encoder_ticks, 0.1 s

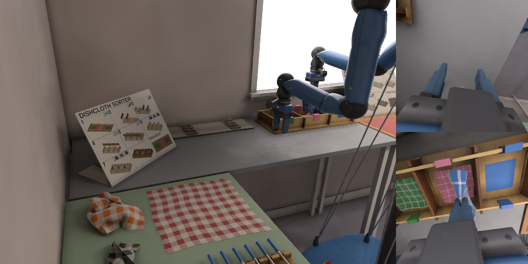R joints -15 35 65 0 -100 17, 616 -69 168, -1 0 -100, -2 -100 0, 3. L joints 16 -8 110 0 -103 -106, 372 299 95, 0 0 -100, -100 -1 0, 59. Torso joints 787. Base. Camera -765 1124 629, 87 -32 -38, -34 -94 0
1873,2444,2786,2046,910,2236,3,2232,1957,3305,2051,881,845,59,787,0,0,2048

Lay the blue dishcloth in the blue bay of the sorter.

1874,2441,2770,2046,931,2236,2,2232,1957,3304,2051,881,845,59,787,0,0,2048
